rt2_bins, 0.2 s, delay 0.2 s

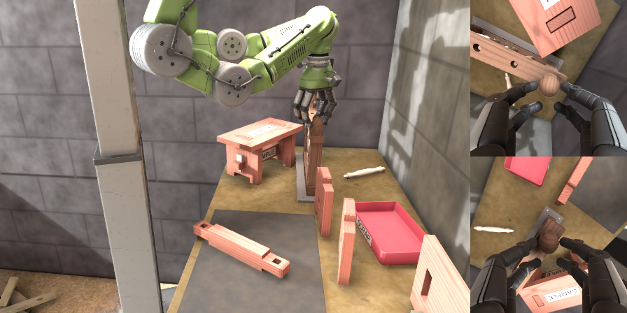R 418 -89 235, 0 0 -100, -98 -22 0, 34, tips 19 -25 147, 18 25 147, -18 21 145, -18 -21 145. L 543 143 234, 0 0 -100, -3 100 0, 35, tips 18 26 146, 18 -25 146, -18 -17 144, -18 17 144. Base. Camera -31 -977 534, 22 90 -39, 97 -25 -2

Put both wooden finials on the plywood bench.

0 133 126 128 128 129 43 187 128 128 128 128 128 128 128 128 128 128 128 128 125 123 128 129 128 43 186 128 128 128 128 128 128 128 128 128 128 128 128 128 128 128
